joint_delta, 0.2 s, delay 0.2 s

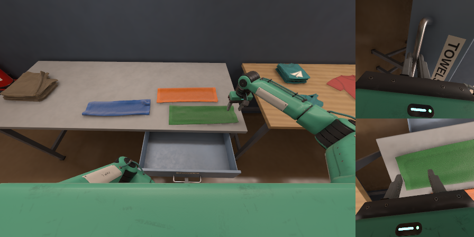R joints 57 45 -66 82 68 -86 32, 642 -340 918, -1 0 -100, -1 100 0, 58. L joints 31 -1 -130 81 -22 -101 39, 282 -53 683, 87 0 -50, 50 -1 87, 12. Torso joints 757. Base. Head 0 54. Camera 128 -2 1538, 58 0 -81, 0 -100 0

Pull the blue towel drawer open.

L490498497503495491499489 B500500500
